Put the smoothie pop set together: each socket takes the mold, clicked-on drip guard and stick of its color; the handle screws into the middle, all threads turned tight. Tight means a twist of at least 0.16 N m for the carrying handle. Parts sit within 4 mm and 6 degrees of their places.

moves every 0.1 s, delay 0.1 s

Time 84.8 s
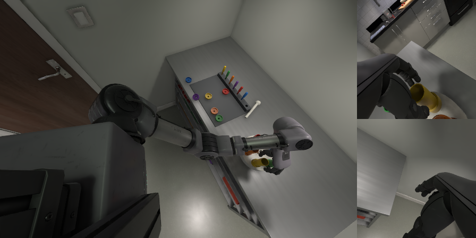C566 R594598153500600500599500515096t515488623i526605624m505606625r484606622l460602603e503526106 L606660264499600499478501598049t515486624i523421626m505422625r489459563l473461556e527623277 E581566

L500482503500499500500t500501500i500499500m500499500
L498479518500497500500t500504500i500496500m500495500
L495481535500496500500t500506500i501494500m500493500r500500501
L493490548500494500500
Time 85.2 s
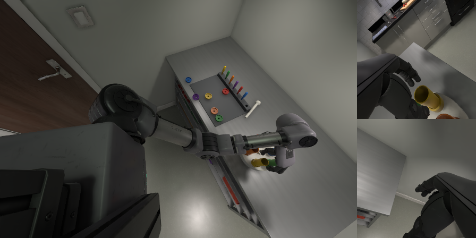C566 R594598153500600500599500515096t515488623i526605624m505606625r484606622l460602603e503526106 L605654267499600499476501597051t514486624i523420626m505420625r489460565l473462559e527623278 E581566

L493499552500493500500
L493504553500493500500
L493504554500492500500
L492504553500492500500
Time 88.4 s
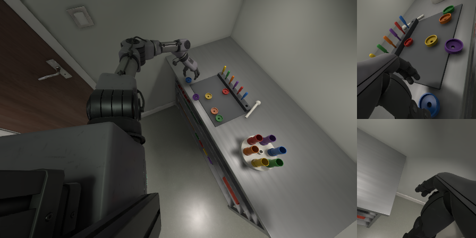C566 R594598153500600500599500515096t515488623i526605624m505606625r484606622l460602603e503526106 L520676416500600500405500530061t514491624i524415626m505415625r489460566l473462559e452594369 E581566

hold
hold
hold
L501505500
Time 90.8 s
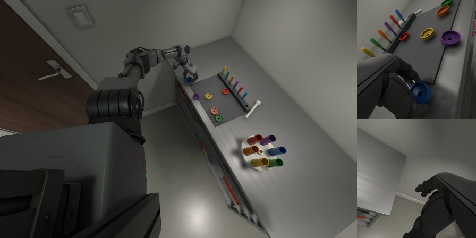C566 R594598153500600500599500515096t515488623i526605624m505606625r484606622l460602603e503526106 L523681412500600500405499530041t515483624i523426626m505426625r489460561l473462555e452600367 E581566

L533490459500502499500l500499498
L533489459499502500500i500503499r500499497l500499498
L534488458
L535489458500502499500l500499499
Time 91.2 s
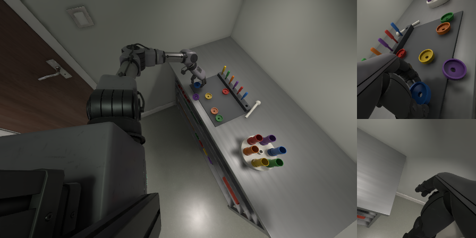C566 R594598153500600500599500515096t515488623i526605624m505606625r484606622l460602603e503526106 L538677394499600500405500532042t515483624i523426625m505426625r488459558l473461553e450599367 E581566

L534489459500502499500r500499499
L535489458500502500500t501493499r500499500
L535489458
L535489458500502499500
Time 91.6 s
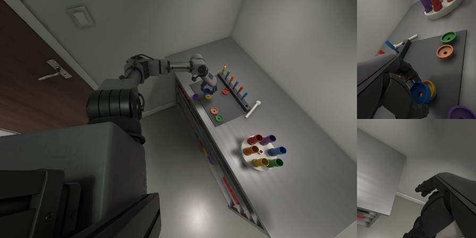C566 R594598153500600500599500515096t515488623i526605624m505606625r484606622l460602603e503526106 L553672376500600500406500535042t515483624i523426625m505426625r488458558l472460552e455612361 E581566

L534489459
L535489458500502500500
L534489458500502500500
L534489459500502500500
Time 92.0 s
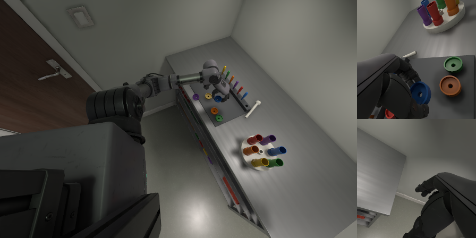C566 R594598153500600500599500515096t515488623i526605624m505606625r484606622l460602603e503526106 L568667358500600500407500538042t515483624i523426625m505426625r488458558l472460552e468628348 E581566

L534489459500503500500
L535489458
L534489458500502500500
L534489458500502500500
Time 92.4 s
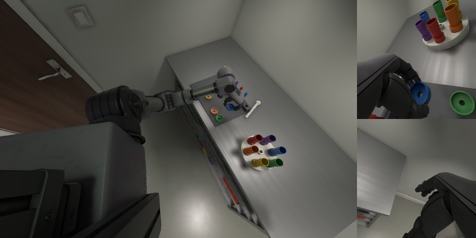C566 R594598153500600500599500515096t515488623i526605624m505606625r484606622l460602603e503526106 L582662340500600500409500541042t515483624i523426625m505426625r488458558l472460552e487638330 E581566

L535489458500502500500
L535489457500502500500
L534489458500502500500
L534489459500502500500
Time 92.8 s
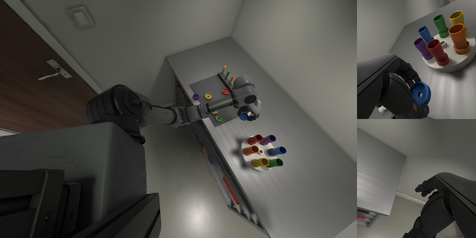C566 R594598153500600500599500515096t515488623i526605624m505606625r484606622l460602603e503526106 L597657322500600499410500543042t515483624i523426625m505426625r488458558l472460552e506638310 E581566

L534489459500502500500
L534489458500502500500
L534489458500502500500
L534489459501502500500
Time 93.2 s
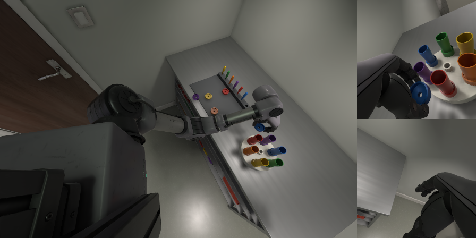C566 R594598153500600500599500515096t515488623i526605624m505606625r484606622l460602603e503526106 L612653303499600499411500546042t515483624i523426625m505426625r488458558l472460552e520630294 E581566

L535489458
L534490458500501499500
L533495460500502499500
L530501464
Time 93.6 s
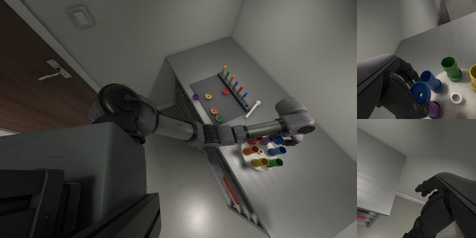C566 R594598153500600500599500515096t515488623i526605624m505606625r484606622l460602603e503526106 L627649286499600500413500549042t515483624i523426625m505426625r488458558l472460552e531618283 E581566

L520508476
L509513489
L503511497
hold
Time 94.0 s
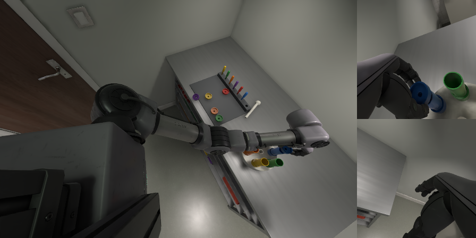C566 R594598153500600500599500515096t515488623i526605624m505606625r484606622l460602603e503526106 L633653279500600500413500549042t515483624i523426625m505426625r488458558l472460552e534613280 E581566

hold
hold
L499501501t500491499m500505498
L499502500503500499500t500487498i500506499m500507498
L499504500505500499500t501485498r500500499
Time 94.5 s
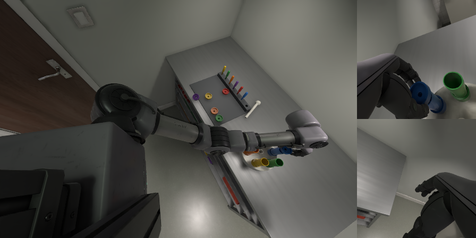C566 R594598153500600500599500515096t515488623i526605624m505606625r484606622l460602603e503526106 L633653279500600501413500549041t515483624i523426625m505426625r488458558l472460552e534614279 E581566

L499505499i500507499m500508498l500500499
L500506501l500499499
L500507500r500499499
L500506500501500499500
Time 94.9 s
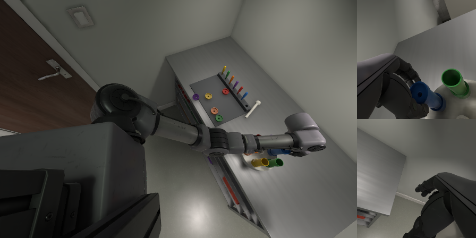C566 R594598153500600500599500515096t515488623i526605624m505606625r484606622l460602603e503526106 L633655279501600504413499549041t515482624i523426625m505426625r488458557l472460551e533614278 E581566

L500506500
L500506500500500500500
L499507500
L499500500
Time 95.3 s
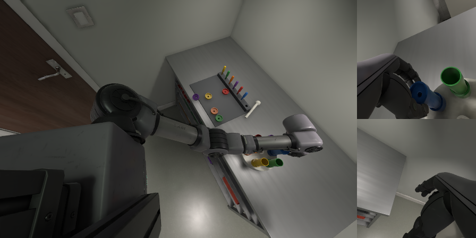C566 R594598153500600500599500515096t515488623i526605624m505606625r484606622l460602603e503526106 L633657279502600505413499549040t515482624i523427625m505426625r488457556l472460551e533615278 E581566

hold
hold
hold
hold
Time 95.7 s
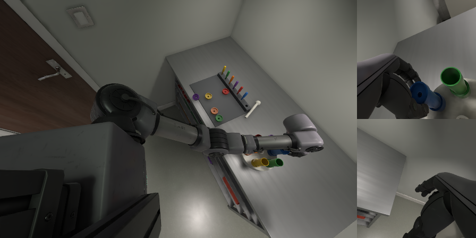C566 R594598153500600500599500515096t515488623i526605624m505606625r484606622l460602603e503526106 L633656279502600505413499549041t515482624i523426625m505426625r488457556l472460551e533614278 E581566

hold
Lt501492499i500503500m500504499
Lt500499500i500501500m500501500
L499500500t500501500i500499500m500499500
hold
Lt500501500i500499500m500499500
Li500499500m500499500
Lt500503500i500496500m500496500
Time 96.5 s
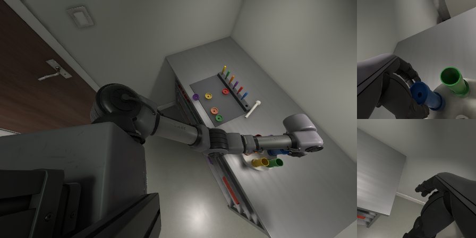C566 R594598153500600500599500515096t515488623i526605624m505606625r484606622l460602603e503526106 L632656279502600505413499549045t515485624i523425625m505424625r488457556l472460551e533615278 E581566

Li500497500m500497500
Lt500502500r500501502l500501502
Lt500500499i500499500m500499500r500502506l501502505
L500498500t500502500i500497500m500497500r500503507l501502506
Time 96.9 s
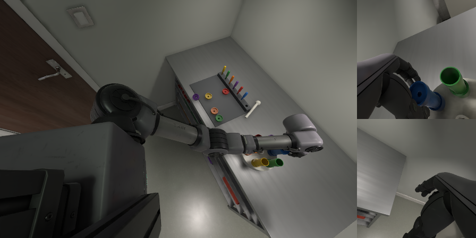C566 R594598153500600500599500515096t515488623i526605624m505606625r484606622l460602603e503526106 L632656279501600505413499549050t515487624i523422625m505421625r488458558l472461553e533615278 E581566

L500493500t500503500i500496500m500496500r500502506l500502505
L503489499r500501504l500501503
L510488496i500498500l500500502
L515492492r500500502
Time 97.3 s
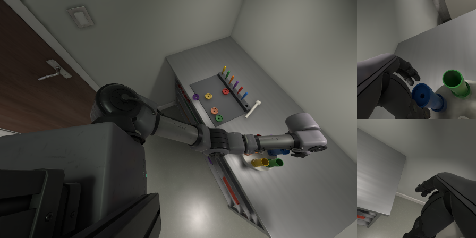C566 R594598153500600500599500515096t515488623i526605624m505606625r484606622l460602603e503526106 L634653278501600505413499549056t515489624i524418625m505418625r489460565l473462559e535612278 E581566

L518499490l500500501
L515505492
L508507496
L502508498
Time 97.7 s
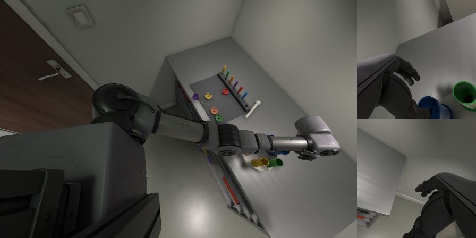C566 R594598153500600500599500515096t515488623i526605624m505606625r484606622l460602603e503526106 L640654275501600505413499549057t515489624i524418625m505417625r489460566l473462560e540602278 E581566

hold
L500501500
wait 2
L500501500
L500502500
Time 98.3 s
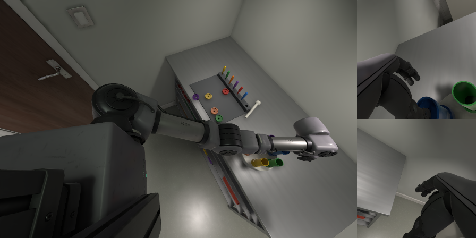C566 R594598153500600500599500515096t515488623i526605624m505606625r484606622l460602603e503526106 L640655275502600505413499549057t515490624i524418625m505417625r489460566l473462560e540602278 E581566

L500504500t500499500
L499506500
L498508500
L497510500
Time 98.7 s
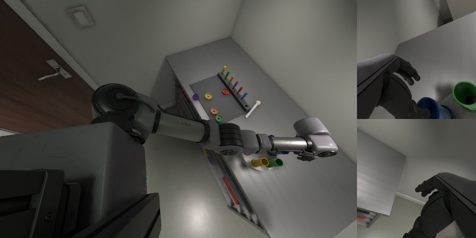C566 R594598153500600500599500515096t515488623i526605624m505606625r484606622l460602603e503526106 L640655275501600505413499549058t515491624i524418625m505417625r489460566l473462560e540602278 E581566

L496512500t501497500
L495514500
L495516500t501496501
L494518500
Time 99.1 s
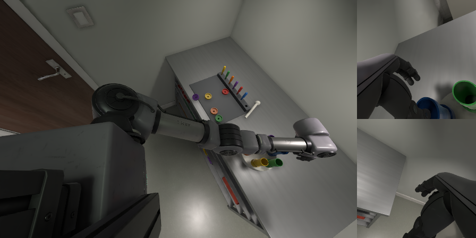C566 R595600150500600500599500515096t515488623i526605624m505606625r484606622l460602603e504528103 L641657272501600506413498549058t515491624i524418625m505417625r489460566l473462560e541604275 E581566

L494520500
L493523500t500496501
L498502500500500500500t500496501
L498502500499500500500t500495501
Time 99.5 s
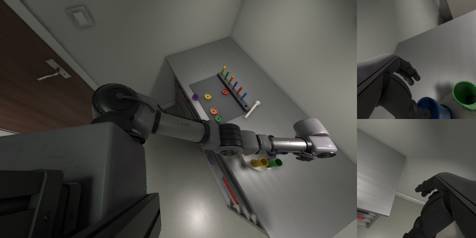C566 R595600150500600500599500515096t515488623i526605624m505606625r484606622l460602603e504528103 L640657272499600507413495549056t515489625i524418625m505417625r489460566l473462560e541603275 E581566

L501502500
Lt501500500
Lt500500499
hold
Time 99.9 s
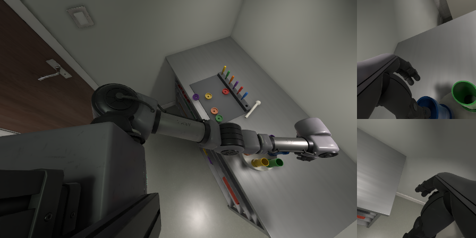C566 R594598153500600500599500515096t515488623i526605624m505606625r484606622l460602603e503526106 L640655275500600506413497548056t516489625i524418625m505417625r489460566l473462560e540601278 E581566

L500501500499501499500
L500497500
L500490500t499499500
L500483500t499500500
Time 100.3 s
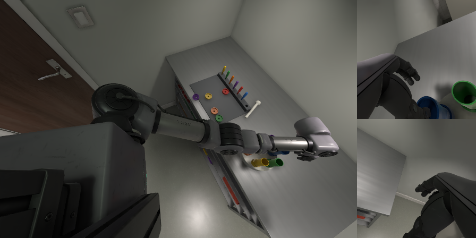C566 R594598153500600500599500515096t515488623i526605624m505606625r484606622l460602603e503526106 L640654275500600505413498549056t515489624i524418625m505417625r489460566l473462560e540601278 E581566

L500480500500500499500
L500483500t500501500
L500489500
L500494500
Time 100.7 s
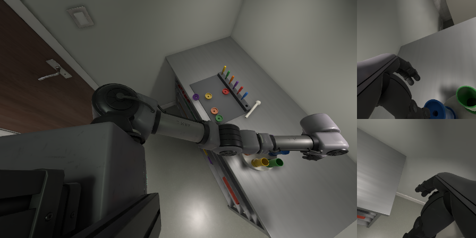C566 R594598153500600500599500515096t515488623i526605624m505606625r484606622l460602603e503526106 L640646275502600505413499549056t515489624i524418625m505417625r489460566l473462560e540602278 E581566

hold
hold
hold
B498503495
B494509483
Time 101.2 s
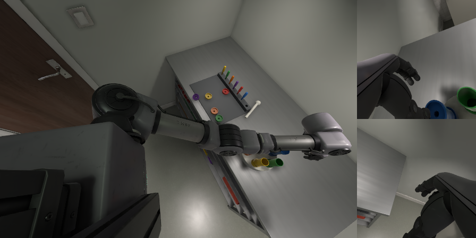C566 R594598153500600500599500515096t515488623i526605624m505606625r484606622l460602603e503526106 L640646275501600505413499549056t515489624i524418625m505417625r489460566l473462560e540602278 E581566

B487518467
B482527452
B478533441
B476538433
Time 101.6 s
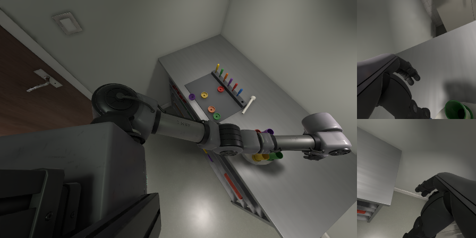C565 R586596148500600500600500510096t515488623i526605624m505606625r484606622l460602603e492524105 L637644267502600505416499554056t515489624i524418625m505417625r489460566l473462560e538600275 E581566

B475539431
B476537434
B478534439
L501500500 B481528449
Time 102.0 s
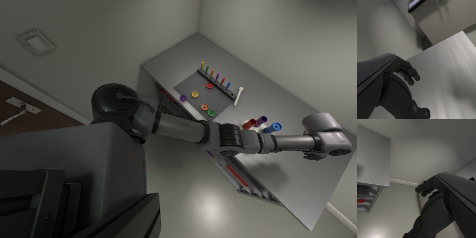C567 R590599146500600500599500511096t515488623i526605624m505606625r484606622l460602603e497528102 L640647266501600505415498552056t515489624i524418625m505417625r489460566l473462560e541603272 E581566

B487520464
B493511480
hold
hold
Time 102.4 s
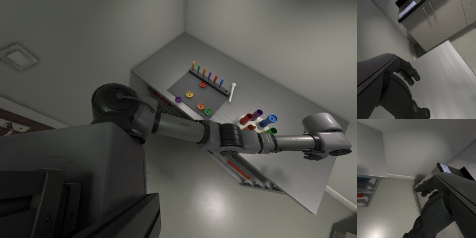C566 R599601150500600500599500514096t515488623i526605624m505606625r484606622l460602603e508529102 L646649270501600505413499550056t515489624i524418625m505417625r489460566l473462560e546604274 E581566

hold
hold
hold
L493499506500499500500t500501500i500499500m500499500
L484499513500498500500t500503500i500497500m500497500
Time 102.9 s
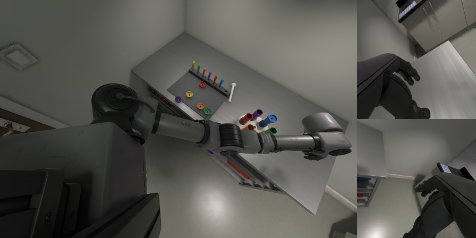C566 R599601150500600500599500514096t515488623i526605624m505606625r484606622l460602603e508529103 L646649271502600505413499550056t515489624i524418625m505417625r489460566l473462560e545606274 E581566

L472501522500496500500
L464500528499495500500
L459501532499494501500
L457501534500493501500
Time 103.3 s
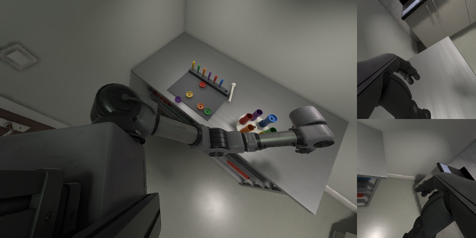C566 R599601150500600500599500514096t515488623i526605624m505606625r484606622l460602603e508529103 L633648281502600504410500544062t515492624i524415625m505415625r489460566l473462560e535624277 E581566

L458501533499492501500
L457502534499492501500
L457504535499492501500
L458505533499491501500
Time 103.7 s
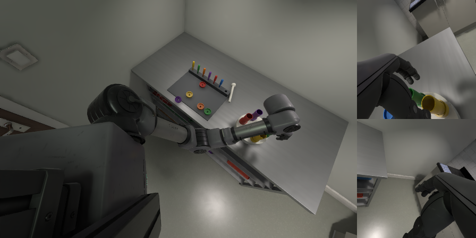C566 R599601150500600500599500514096t515488623i526605624m505606625r484606622l460602603e508529103 L614649296501600504406500533062t515492624i524415625m505415625r489460566l473462560e522637283 E581566

L458507533500491501500
L458510533500491501500
L459512534499491501500
L459513534499491501500
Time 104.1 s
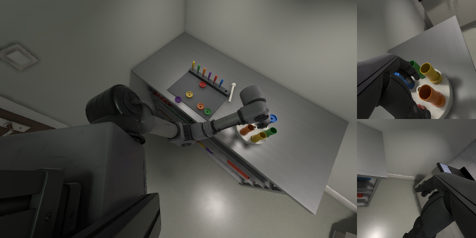C566 R599601150500600500599500514096t515488623i526605624m505606625r484606622l460602603e508529102 L596652310501600503402500520062t515492624i524415625m505415625r489460566l473462560e506647295 E581566

L459515533499491500500
L459517532499491500500
L460518532499492500500
L460519532499492500500
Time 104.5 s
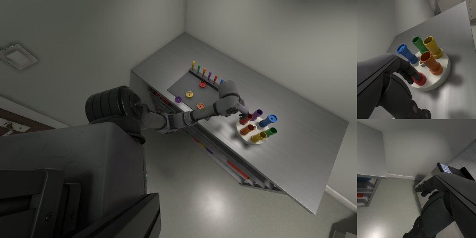C566 R599601150500600500599500514096t515488623i526605624m505606625r484606622l460602603e508529102 L579659324500600502400500506062t515492624i524415625m505415625r489460566l473462560e482650315 E581566

L460521532499492500500
L462521530499493500500
L465524528499494500500
L470526524500494500500
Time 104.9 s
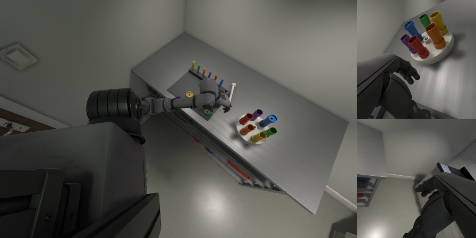C566 R599601150500600500599500514096t515488623i526605624m505606625r484606622l460602603e508529102 L562668338500600500400500495062t515492624i524415625m505415625r489460566l473462560e456638336 E581566

L481524514500496500500
L491520506500498500500
L498512502
hold
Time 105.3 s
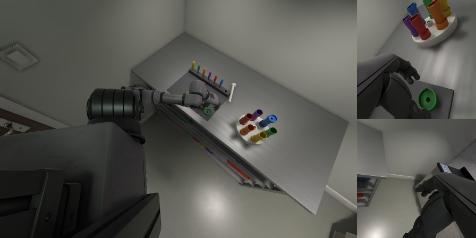C566 R599601150500600500599500514096t515488623i526605624m505606625r484606622l460602603e508529102 L555677343500600500400500490062t515492624i524415625m505415625r489460566l473462560e449635338 E581566

hold
hold
L500504500
L500509500
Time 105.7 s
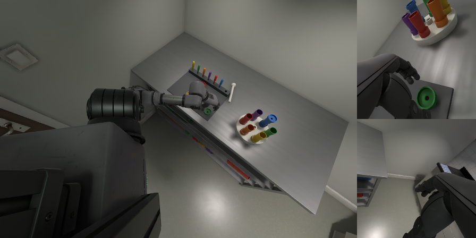C566 R599601150500600500599500514096t515488623i526605624m505606625r484606622l460602603e508529103 L555678343500600500400500490062t515492624i524415625m505415625r489460566l473462560e449636338 E581566

L500514500
L500516500t500497500i500502500m500502500
L500513500t500494500i499505500m500505500
L501509500t500494500
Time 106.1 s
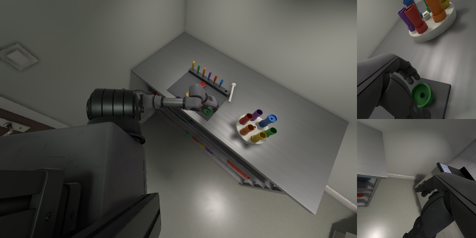C566 R599601150500600500599500514096t515488623i526605624m505606625r484606622l460602603e508529103 L555684343500600500400500490058t515489624i524417625m505417625r489460566l473462560e449639333 E581566

L501505500t500495500i500505500m500505500
L500502500t500496500i500505500m500505500
Lt500496500i500505500m500505500
Lt500496500i500505500m500505500
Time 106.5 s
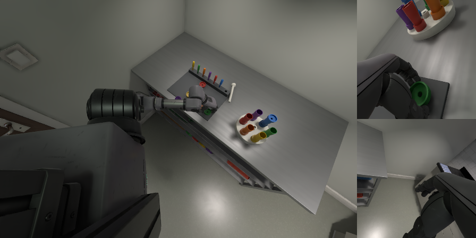C566 R599601150500600500599500514096t515488623i526605624m505606625r484606622l460602603e508529103 L555686343500600500400500490045t515484624i523423625m505423625r489460566l473462560e450640332 E581566

Lt500496500i500505500m500505500
Lt500501500i500499500m500505500
Lt501498500i500501500m500501500
Lt501493499i500503499m500501499r500500498l500500499
Lt501487498i500506499m500503498r500500497l500500497
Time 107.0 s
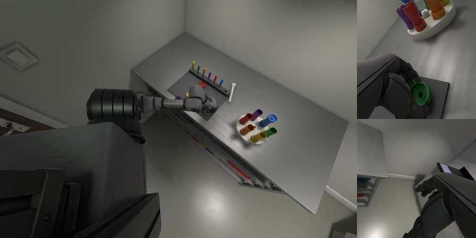C566 R599601150500600500599500514096t515488623i526605624m505606625r484606622l460602603e508529103 L555686343500600500400500490043t515483624i523425625m505426625r489460566l473462559e450640332 E581566

Lm500504498
L500498500m500505499r500500497
L501491500t500491499r500500497l500500498
L502482499t500492499m500504499l500500498
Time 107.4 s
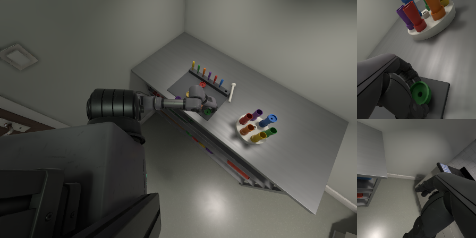C566 R599601150500600500599500514096t515488623i526605624m505606625r484606622l460602603e508529103 L555684343500600500400500490041t515482624i523425625m505426625r489460562l473462556e450639333 E581566

L510472495m500504499r500500497l500500498
L518465491t501493500i500504500m500503500l500500498
L528464485r500499497l500499498
L533469483
